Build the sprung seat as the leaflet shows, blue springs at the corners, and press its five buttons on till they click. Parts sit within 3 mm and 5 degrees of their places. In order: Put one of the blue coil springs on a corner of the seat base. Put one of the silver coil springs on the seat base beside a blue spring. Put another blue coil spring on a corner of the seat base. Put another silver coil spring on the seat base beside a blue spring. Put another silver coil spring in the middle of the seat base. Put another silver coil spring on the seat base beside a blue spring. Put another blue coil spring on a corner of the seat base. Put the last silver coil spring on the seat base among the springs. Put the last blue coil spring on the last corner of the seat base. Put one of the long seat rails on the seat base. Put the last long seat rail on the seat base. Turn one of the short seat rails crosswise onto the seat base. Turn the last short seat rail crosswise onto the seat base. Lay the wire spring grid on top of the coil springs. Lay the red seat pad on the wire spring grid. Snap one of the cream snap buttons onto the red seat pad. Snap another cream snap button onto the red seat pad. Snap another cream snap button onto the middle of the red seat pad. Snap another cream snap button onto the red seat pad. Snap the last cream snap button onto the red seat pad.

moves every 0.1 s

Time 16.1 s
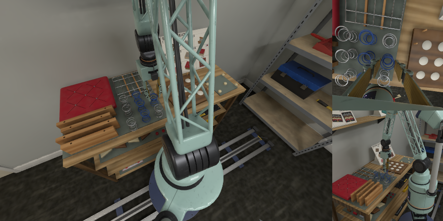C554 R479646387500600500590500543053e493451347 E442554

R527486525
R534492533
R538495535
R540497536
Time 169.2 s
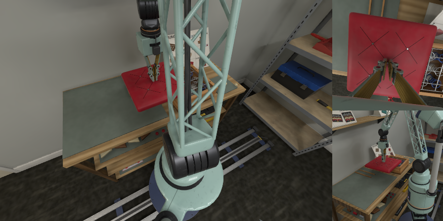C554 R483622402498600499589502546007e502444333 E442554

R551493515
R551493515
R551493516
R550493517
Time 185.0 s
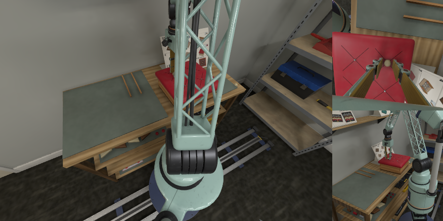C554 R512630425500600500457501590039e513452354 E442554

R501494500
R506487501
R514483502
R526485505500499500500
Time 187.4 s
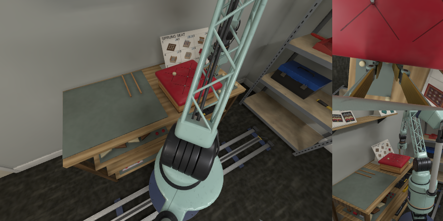C554 R580658436499600499453500588040e556474379 E442554

hold
hold
hold
R500502500
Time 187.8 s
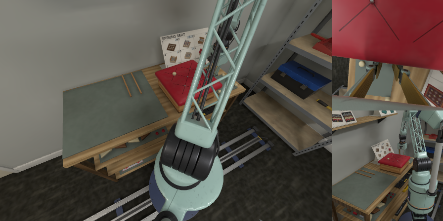C554 R580659436500600500453500588040e556474379 E442554

R500505500
R500510500
R500514500
R500512500
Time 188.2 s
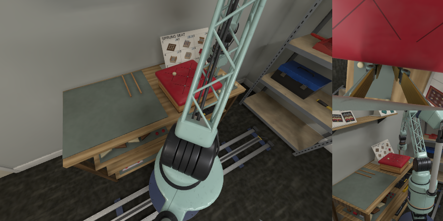C554 R580663436500600500453500588040e557476382 E442554

R500507500
hold
hold
R500500500
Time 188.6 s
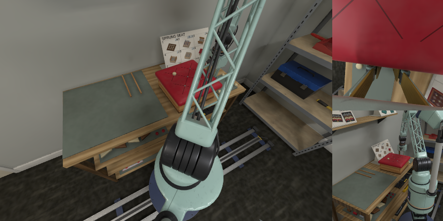C554 R580664436500600500453500588040e557477383 E442554

R500500500500500500481
hold
R500500500
hold
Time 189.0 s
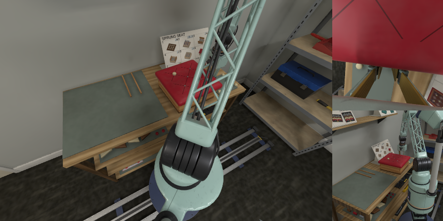C554 R580664436500600500453500588025e557477383 E442554

hold
hold
R500500500500500500494
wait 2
R500498500
R501495500
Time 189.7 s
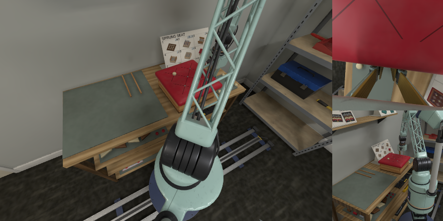C554 R580664436500600500453500588025e557477383 E442554

R503493502
R506494504
R510497505
R511500506
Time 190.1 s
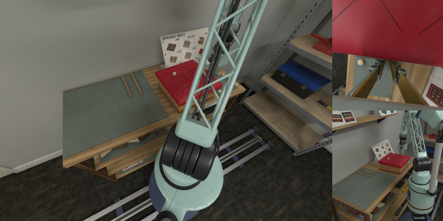C554 R584662438500600500453500588025e558477382 E442554

R509503505
R505505503
R504506501
R503506502
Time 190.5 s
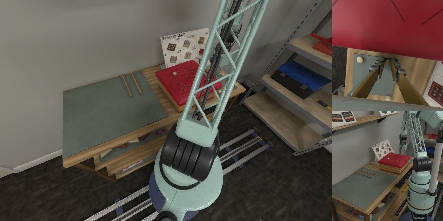C554 R586663439499600500453500588025e560478383 E442554

R503506501500500499500
R501504501
hold
hold
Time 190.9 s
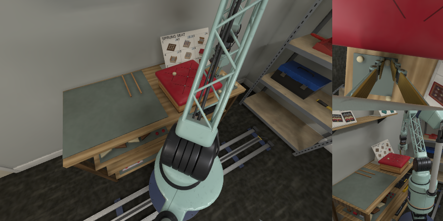C554 R586664440500600499453501588025e560479384 E442554

R501501500501500500490
R501496500
R500484500
R499469500
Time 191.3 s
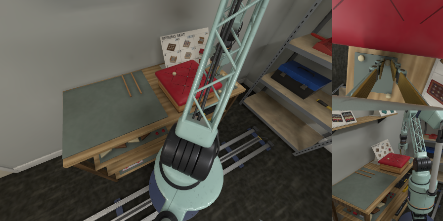C554 R586659439500600500453500588024e560477381 E442554

R500456500
R500449500
R498447499
R495450497
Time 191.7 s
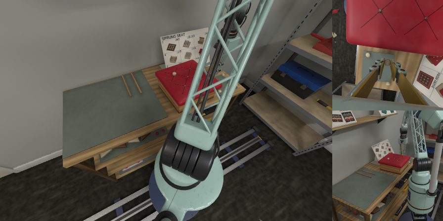C554 R586638439501600501453499588024e554466369 E442554

R486460490
R477470482
R467481475
R460488470
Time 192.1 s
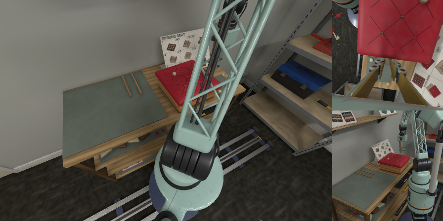C554 R577627433501600501453499588024e545457356 E442554

R457491468
R456491467
R456492466
R456492467
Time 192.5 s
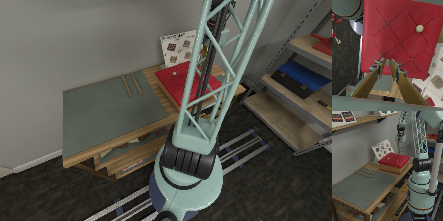C554 R556622417502600502453500588024e533449344 E442554

R456492467
R456491467
R457492468
R459495469
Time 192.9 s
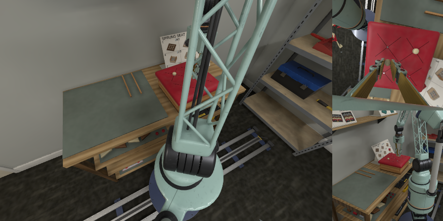C554 R537619403502600502453500588024e523443330 E442554

R466502475
R475509481
R486516490
R494518496
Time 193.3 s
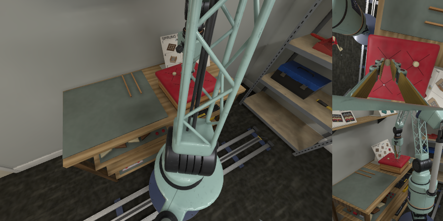C554 R528623396501600500453500588024e519442327 E442554

R499514499
R500507500
hold
R500501500
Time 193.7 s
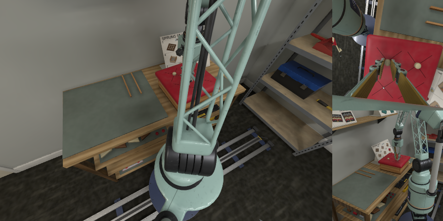C554 R528626396500600500453500588024e520443331 E442554

hold
hold
R500503500
R501506501
